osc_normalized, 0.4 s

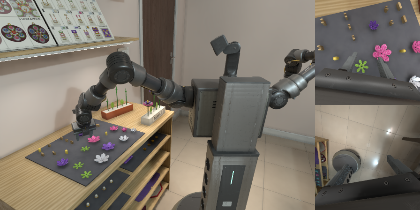R 361 -520 184, 0 0 -100, 0 -100 0, 110. L 21 760 67, 40 24 -88, 52 -85 1, 59. Base. Camera -932 370 654, 92 -1 -38, -1 -100 1

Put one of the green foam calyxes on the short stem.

[0.000, 0.000, 0.000, 0.000, 0.000, 0.000, -1.00, -0.147, -0.042, -0.059, -0.004, 0.000, -0.019, -0.07, 0.000, 0.000, 0.000]
